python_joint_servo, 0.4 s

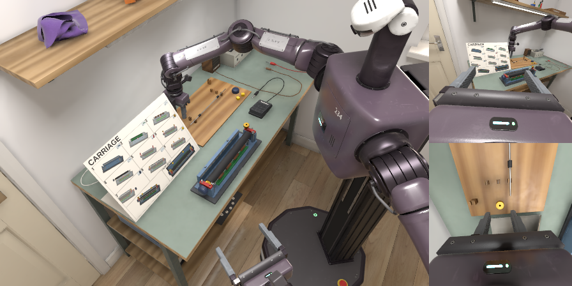R joints 98 42 -128 49 -68 25 52, 585 -456 103, 0 0 -100, -76 65 0, 44. L joints -27 63 36 112 -51 51 -130, 443 276 334, 36 -93 -10, -93 -36 1, 110. Torso joints 752. Base. Camera 511 578 1032, -5 -67 -75, -99 13 -5
right.servo_j([1.702, 0.728, -2.227, 0.862, -1.180, 0.438, 0.902])
right.gripper.move(0.044)
left.servo_j([-0.477, 1.108, 0.636, 1.948, -0.885, 0.884, -2.264])
left.gripper.move(0.110)
torso.move(0.752)
base.move(0.000, 0.000, 0.000)

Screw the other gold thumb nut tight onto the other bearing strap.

right.servo_j([1.518, 0.680, -2.140, 0.729, -1.106, 0.407, 0.871])
left.servo_j([-0.479, 1.108, 0.632, 1.947, -0.883, 0.885, -2.269])
torso.move(0.754)
